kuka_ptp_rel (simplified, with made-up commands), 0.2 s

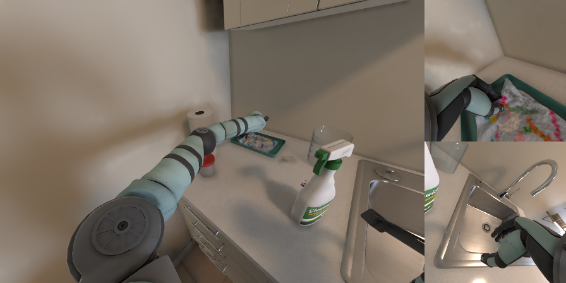R joints 137 48 -109 131 -123 92 -73, 402 -90 1033, 0 0 -100, 89 -46 0, 37, tips 13 14 104, 18 64 105, 4 64 105. L joints 80 51 -73 43 71 -84 137, 702 483 930, 36 4 -93, -4 -100 -6, 4, tips 11 -32 104, 18 -48 106, 4 -50 105. Torso joints 228. Base. Head 48 28. Camera 132 69 1372, 51 66 -55, 74 -67 -11

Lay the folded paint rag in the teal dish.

R: PTP_REL {A1 0.02, A2 0.04, A3 0.01, A4 0.08, A5 -0.01, A6 0.01, A7 0.05}
R: GRIP(36.7)
L: PTP_REL {A1 -0.09, A2 0.17, A3 0.07, A4 -0.10, A5 -0.07, A6 0.26, A7 -0.31}
L: GRIP(39.6)
L: SET_thumb({thumb_x 0.3, thumb_y 6.1, thumb_z -0.5})
L: SET_index({index_x -1.1, index_y -5.9, index_z -1.0})
L: SET_middle({middle_x -0.1, middle_y -6.7, middle_z -1.2})
